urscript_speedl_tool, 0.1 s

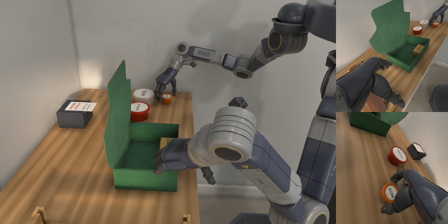R 4 569 1192, 0 100 0, -76 0 -65, 80, tips 15 0 125, 24 95 126, 6 95 125, -10 41 65, -21 39 59. L 53 417 477, 18 94 29, 84 0 -54, 96, tips 15 12 123, 21 -106 124, 4 -106 125, -13 -107 122, -28 -104 102. Base. Camera 608, 1 48 88, 100 -2 0

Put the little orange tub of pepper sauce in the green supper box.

speedl(in_tool([0.002, 0.001, 0.009, 0.00, 0.00, 0.00]), a=5) # right
rq_move(53) # right
set_thumb([-0.002, 0.026, -0.001]) # right
set_index([0.000, 0.000, 0.000]) # right
set_middle([0.001, -0.016, 0.000]) # right
set_ring([0.000, 0.000, 0.000]) # right
set_little([0.000, 0.000, 0.000]) # right
speedl(in_tool([0.000, 0.000, 0.000, 0.00, 0.00, 0.00]), a=5) # left
rq_move(0) # left
set_thumb([0.000, 0.000, 0.000]) # left
set_index([0.000, 0.000, 0.000]) # left
set_middle([0.000, 0.000, 0.000]) # left
set_ring([0.000, 0.000, 0.000]) # left
set_little([0.000, 0.000, 0.000]) # left
set_base([0.000, 0.000, 0.00])
